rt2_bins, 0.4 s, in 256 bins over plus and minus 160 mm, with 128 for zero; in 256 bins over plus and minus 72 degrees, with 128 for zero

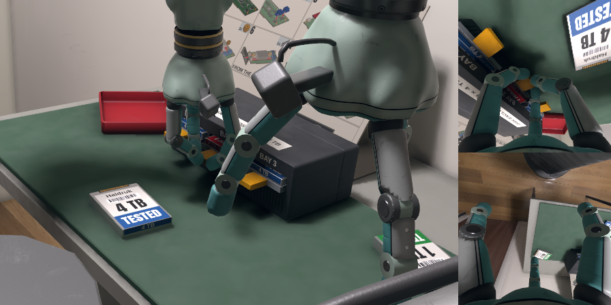R 381 40 216, 0 0 -100, 0 100 0, 142, tips 0 -82 147, 71 41 147, -71 41 147. L 406 450 63, 8 3 -100, -92 -38 -9, 11, tips 0 1 142, 18 -8 145, -19 -9 145. Camera 168 -309 448, 31 85 -43, 95 -31 9

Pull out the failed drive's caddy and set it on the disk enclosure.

0 128 128 128 128 128 128 0 128 128 128 128 128 128 128 128 128 121 125 128 128 128 128 255 128 129 129 128 128 128 128 128 128
